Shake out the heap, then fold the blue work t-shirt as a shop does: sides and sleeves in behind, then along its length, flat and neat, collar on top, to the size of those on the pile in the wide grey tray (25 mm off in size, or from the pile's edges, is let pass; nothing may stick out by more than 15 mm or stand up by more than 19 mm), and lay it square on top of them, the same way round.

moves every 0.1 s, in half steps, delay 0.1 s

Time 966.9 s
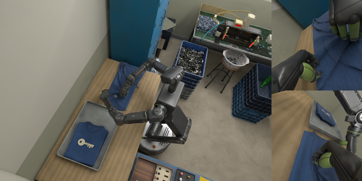C557 R508914491500600500438500422000t515540625i521551626m504550626r487547622l473549609e574861567 L465918489500600500499500400020t515471624i521436625m504436625r487435621l472433609e500855402

hold
Li500500499
L502500500
hold
hold
Lm501500500
Lt500500501i500501501
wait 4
Lt499500499
Lm499500500
hold
hold
Li500499500
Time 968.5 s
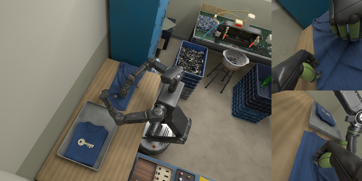C557 R508914491500600500438500422000t515540625i521551626m504550626r487547622l473549609e574861567 L465919490500600500499500400020t515471624i521436625m504436625r487435621l472433609e500856402

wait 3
L502500500
L502502500t500501500m501499500
L502504500
hold
L502504500
hold
L502506500
hold
Lt500499501m499499501
hold
Lt500499500
hold
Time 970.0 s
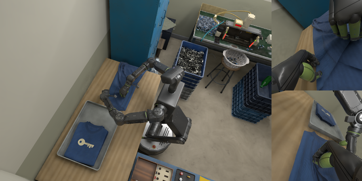C557 R508914491500600500438500422000t515540625i521551626m504550626r487547622l473549609e574861567 L465919490500600501499501400020t515471625i521436625m504436625r487435621l472433609e500856402

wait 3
Li499498500
hold
Lt500499500
hold
hold
Li500498501
Rt503530486i498483492m500493496 Li501498501
Rt502523491i499487495m500495497
Rt502518493i499489496m500496498 Lm501499501
Rt501515495i498490497m501497499 Lt500499500
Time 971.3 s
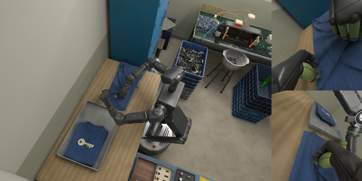C557 R508914491500600500438500422000t515540625i523551626m504550625r487547622l473549609e574861567 L465919490500600500499500400020t515471625i521436625m504436625r487435621l472433609e500856402

Rt501513496i497492497
Rt501511497m501498499
Rt501510497i498493498m500498499 Lt500499499
Rt501509497 Lm499498500
Ri499494498
Rt501507498m500498499
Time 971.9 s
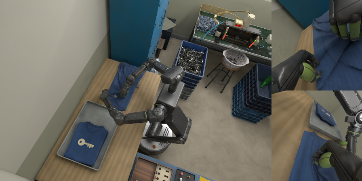C557 R508914491500600500438500422000t514540625i521552626m504550626r487547622l473549609e574861567 L465919490500600501499501400020t515470624i521436625m504436625r487435621l472433609e500856402

R504498501
R508498501i500494498 Lt500501500i500499500r500502500l500502500
R512500500 Lt500497500i500502500m500501500r500506500l500506500
R513500502 Lt501492498i500504499m500502499
R513498502t501507498 Lt501491498i500505499
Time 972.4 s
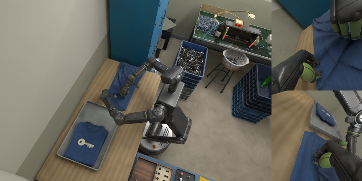C557 R510914491500600500438500422000t514539625i522551626m504550626r487547622l473549609e575861568 L465919490500600501499501400018t515470624i521437625m504436625r487439621l472437609e500856402

R512498500 Lt500494499
R512498500 L504506497t500499500i500502500m500500501
R512498500 Lt500501501l500501500
R512498500 Lt500502501i499500500r500501500
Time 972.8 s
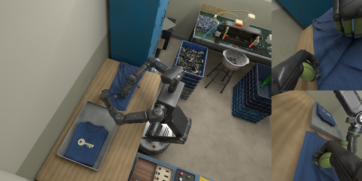C557 R512914492500600500438500422000t514539625i522551626m504550626r487547622l473549609e576861569 L465919490499600501499501400011t516465623i521439625m504437624r487441621l472439609e500856402

R510498500 Lm500501500r500502500l500502500
R506498501
L501508496t500502500
Li501500501
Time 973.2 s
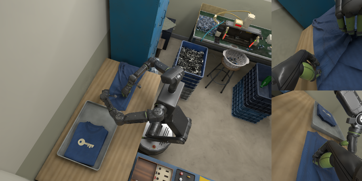C557 R513914492500600500438500422000t514539625i522551626m504550626r487547622l473549609e577862569 L465919490499600501499501400012t515465623i520439625m504438625r487443621l472441609e500856402

Lt500503501m500500501
hold
Li500499500
Lt500501500i500499500r500501500l500501500
L503508495i499500500m500501500
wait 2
Li501500500
Rt501511497i499492498
Rt502515495i498490496m501496498
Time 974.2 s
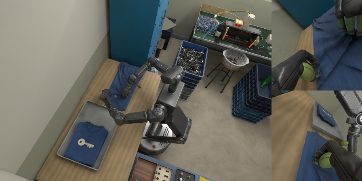C557 R513914492500600500438500422000t514539625i522551626m504550626r487547622l473549609e577862569 L465919490499600501499501400012t515467623i521440625m504439625r487444621l472442609e500856402

Rt502516495
hold
hold
R508500499500502500500
R514500499
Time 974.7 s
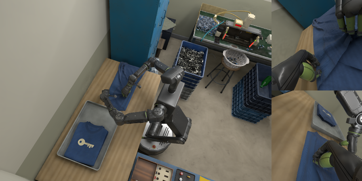C557 R513914492500600500438500422000t514541625i521552626m504551626r487547622l473549609e577862569 L465919490499600501499501400012t515467623i521440625m504439625r487444621l472442609e500856402

R518500501500502500500
R518498501
R518500501500502500500
R518500499502504500500
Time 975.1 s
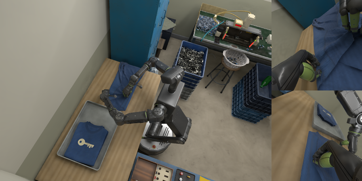C557 R517914492500600499437499423000t514541625i521552626m504551626r487547622l473549609e579862571 L465919490499600501499501400012t515467623i521440625m504439625r487444621l472442609e500856402

R518500499
R518498501500502500500
R518500501
R516500499500502500500
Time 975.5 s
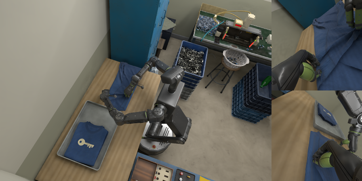C557 R521914492500600500435500424000t514541625i521552626m504551626r487547622l473549609e582862572 L465919490499600501499501400012t515467623i521440625m504439625r487444621l472442609e500856402

R512500498
R506498499
hold
hold
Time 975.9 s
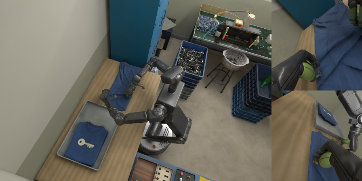C557 R522914492500600500435500424000t514541625i521552626m504551626r487547622l473549609e582863573 L465919490499600501499501400012t515467623i521440625m504439625r487444621l472442609e500856402

hold
L502490498i500499500m500499500
L501482496t500503501i500497501m500498501r500496501l500496500
L501474496t500505501i500495501m500496501r500491500l500492500
L506470499i500495500m500495500r500491500l500490500
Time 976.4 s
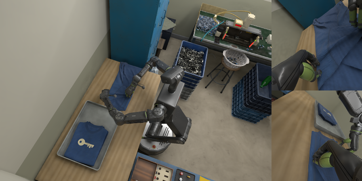C557 R522914492500600500435500424000t514541625i521552626m504551626r487547622l473549609e582863573 L465916489500600500499500400017t515469624i521437626m504437626r487440622l472438609e500855402

L525478506t500503500r500493500
L545490510
L553496513498502498500t500501500
L551494515
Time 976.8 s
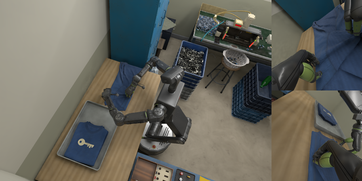C557 R522914492500600500435500424000t514541625i521552626m504551626r487547622l473549609e582863573 L472913491500600500498500400023t515472624i521434625m504433625r487433622l472431609e500853400

L553496515e498488500
L549496514
L532496508
L513498502
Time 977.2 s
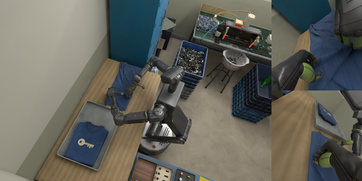C557 R522914492500600500435500424000t514541625i521552626m504551626r487547622l473549609e582863573 L481913494500600499498499400024t515473624i521434625m504433625r487433622l472431609e499851400

hold
hold
hold
hold
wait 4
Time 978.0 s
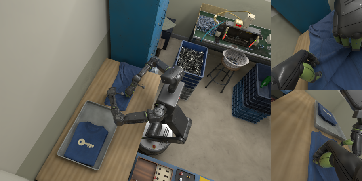C557 R522914492500600500435500424000t514541625i521552626m504551626r487547622l473549609e582863573 L482913494500600499498499400024t515473624i521434625m504433625r487433622l472431609e499851399

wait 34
L502502500
L502508500
L502510500
L502510500
L504510499
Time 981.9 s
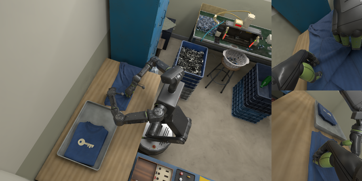C557 R522914492500600500435500424000t514541625i521552626m504551626r487547622l473549609e582863573 L481915494500600499498499400024t515473624i521434625m504433625r487433622l472431609e500852400

L504510499
hold
L502502500
hold
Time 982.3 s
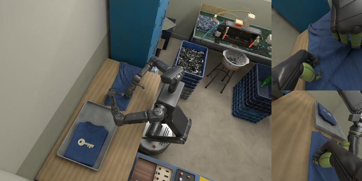C557 R522914492500600500435500424000t514541625i521552626m504551626r487547622l473549609e582863573 L482917494500600499498499400024t515473624i521434625m504433625r487433622l472431609e500853400

L502498500
hold
R498498498 L498496500
R489498498500498500500 L492498501
R485498497500496500500 L486498502
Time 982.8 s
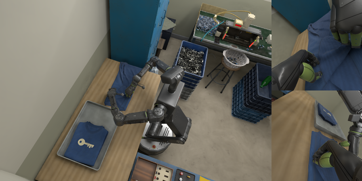C557 R522914492500600500435500424000t514541625i521552626m504551626r487547622l473549609e582862572 L481917494500600499498499400024t515473624i521434625m504433625r487433622l472431609e500853400

R485498497500496500500 L486498502
R485498497500496500500 L487496504
R485498497500496500500 L487496504
R485498497 L486498502
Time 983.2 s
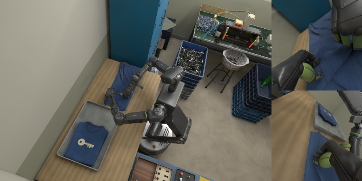C557 R518914492500600500437500422000t514541625i521552626m504551626r487547622l473549609e579862570 L478917495500600499498499400024t515473624i521434625m504433625r487433622l472431609e500854402

R485498497500496500500 L488498502
R485498497 L488498502
R485498497500496500500 L487498504
R489498498 L490498502
